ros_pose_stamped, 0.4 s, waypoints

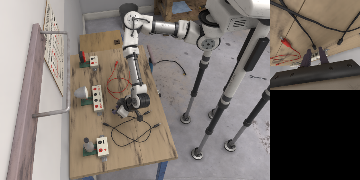R 722 126 29, 51 -39 -76, 60 80 -1, 26. Camera 717 757 992, -9 -61 -79, -98 18 -2
pose: {position: {x: 0.7219, y: 0.1262, z: 0.0294}, orientation: {x: 0.296, y: 0.891, z: -0.112, w: 0.324}}
gripper: {position: 0.0256}

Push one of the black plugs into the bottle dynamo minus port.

pose: {position: {x: 0.7295, y: 0.1208, z: 0.0122}, orientation: {x: 0.296, y: 0.892, z: -0.111, w: 0.324}}
